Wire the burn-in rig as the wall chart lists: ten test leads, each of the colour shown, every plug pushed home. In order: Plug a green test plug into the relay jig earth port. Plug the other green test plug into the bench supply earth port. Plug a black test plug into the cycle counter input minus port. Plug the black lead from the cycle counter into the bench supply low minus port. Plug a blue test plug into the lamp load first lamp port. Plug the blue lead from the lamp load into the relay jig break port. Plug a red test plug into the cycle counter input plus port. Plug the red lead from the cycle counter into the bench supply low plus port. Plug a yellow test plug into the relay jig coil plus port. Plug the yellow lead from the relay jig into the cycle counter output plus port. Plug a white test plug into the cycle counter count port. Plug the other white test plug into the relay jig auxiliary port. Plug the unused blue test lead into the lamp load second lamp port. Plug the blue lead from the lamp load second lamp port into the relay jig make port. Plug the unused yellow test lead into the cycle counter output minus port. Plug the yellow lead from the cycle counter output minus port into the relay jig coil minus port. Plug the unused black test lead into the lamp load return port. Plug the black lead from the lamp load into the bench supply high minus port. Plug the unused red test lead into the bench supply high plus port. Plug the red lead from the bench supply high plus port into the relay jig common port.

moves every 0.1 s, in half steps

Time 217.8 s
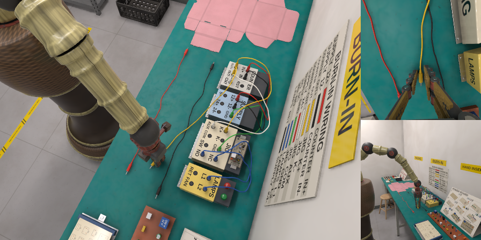C567 R467718300498600497582500443019e419567345

hold
hold
R498500502500500500481
hold
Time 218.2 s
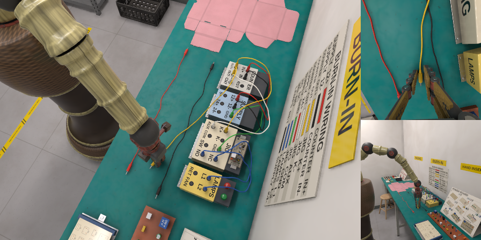C567 R468718299498600497582499443019e419568345

R496500503
hold
hold
hold
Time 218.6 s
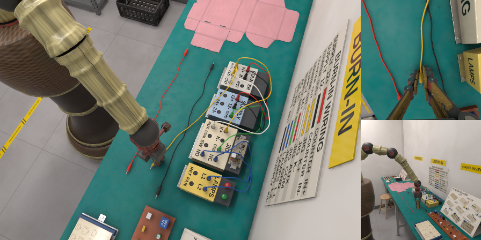C567 R468719299499600497582499443011e419568345

hold
hold
hold
hold
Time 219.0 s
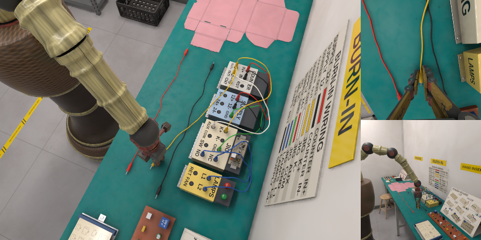C567 R468719299499600497582499443010e419568345

R497486504
R499470504500502498500
R510442503499506492500
R519420507500512484500
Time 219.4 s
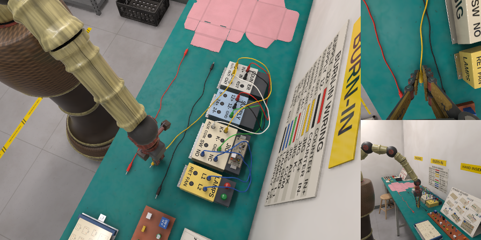C567 R468713300501600497581497441010e418562346

R533400510501518474500
R543390514504522466500
R548388516505526458500
R552388515508528455500
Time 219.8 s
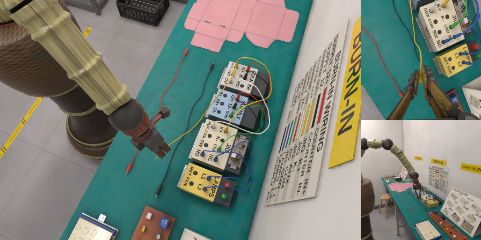C567 R477691303524597496568480429010e410545351

R554390515510530455500
R561390514512528455500
R567394515514526455500
R573396514514524455500
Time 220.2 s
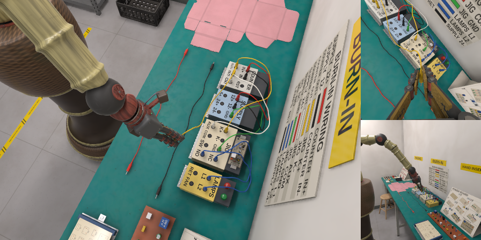C567 R490669306552585495543469416010e399536359

R579398512514524457500
R581400513515524460500
R581404511515522460500
R584410507515520460500
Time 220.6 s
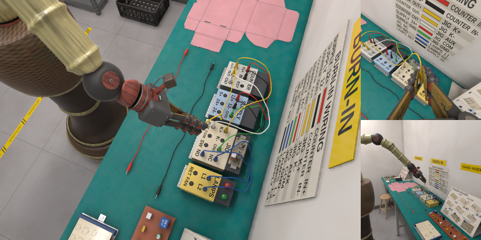C567 R507649308574567492519469407010e395536366

R591430500513520459500
R596454490511522463500
R604486479507524465500
R609506472504524466500
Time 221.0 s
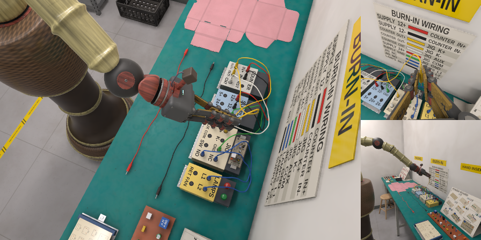C567 R527639305587547485497476403010e399547369

R603522471502524468500
R590526474502522468500
R571538481504518466500
R554550489506514467500e550614484
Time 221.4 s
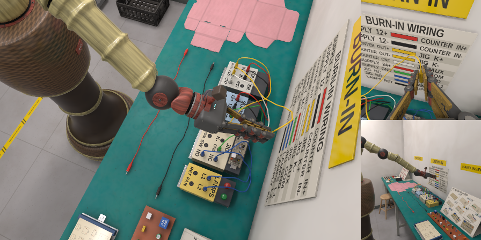C567 R548646299592529474478482404010e408573368

R537564495509510465500
R518580502511508465500
R494594517510504469500
R465584534507502477500
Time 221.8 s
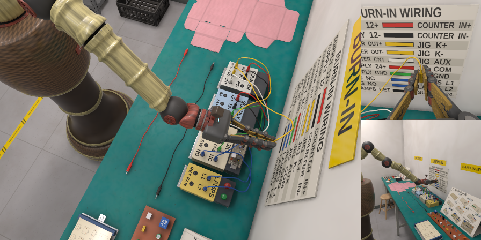C567 R552665300595507470470497405010e414599367

R439564547504502484500
R416542558
R403528560
R402518556
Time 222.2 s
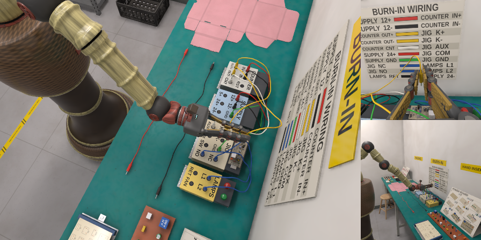C567 R537674310595504469469500405010e408597371

R411526549
R433544538
R456562525
R482572512
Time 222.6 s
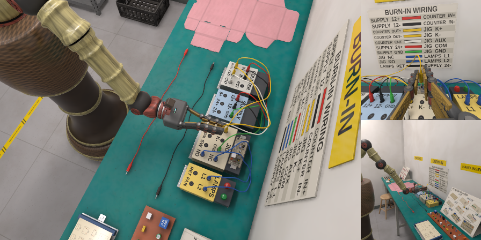C567 R522683318595504469469499405010e403598373

R502568502
R514552498
R517532496
R513514496
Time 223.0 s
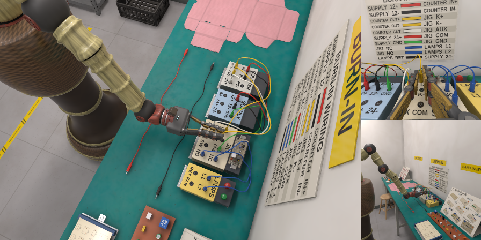C567 R525696317595503470470500405010e406609371

R508502499
R504496501
hold
hold
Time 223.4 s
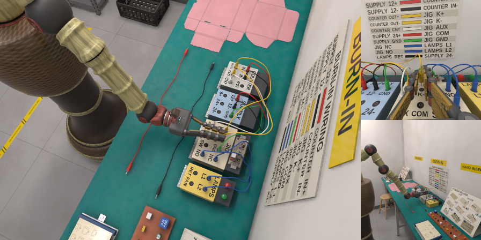C567 R526697316595503469469500405010e407611371

hold
hold
R498504502
R498512502498500498500
R498514502e520514488
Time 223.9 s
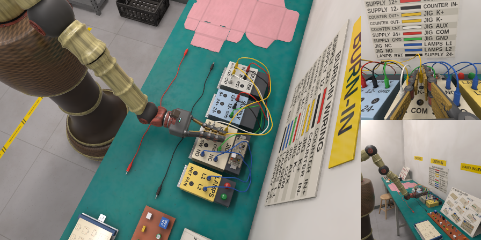C567 R526699316595502470470499405010e407613371

R498506502
R498504502
R496506503500500502500e515502492
R496508503
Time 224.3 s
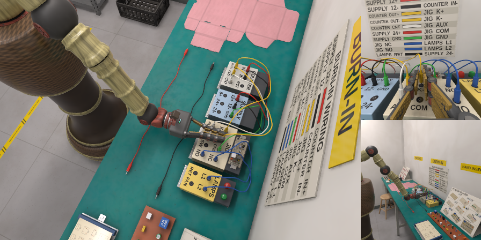C567 R526701316595502469469499405010e410613369

R496514501499500504500e515502492
R496516503501500504500
R494516503501500504500
R494518503501500506500
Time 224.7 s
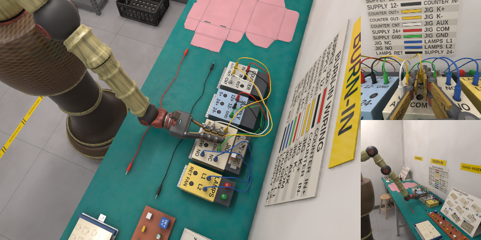C567 R526702316595503470470499405010e412613368

R494520503
R492520503
R492516503
R494512503
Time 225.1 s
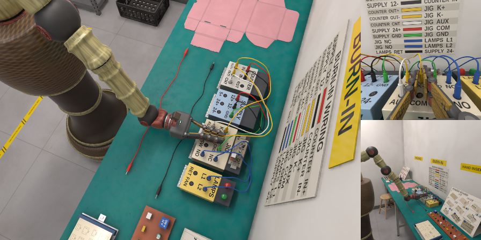C567 R526704316595503470470498405010e412614367

R494506503502502502500
R496502503500502500500
R498498502500500498500e508500497
R498496502
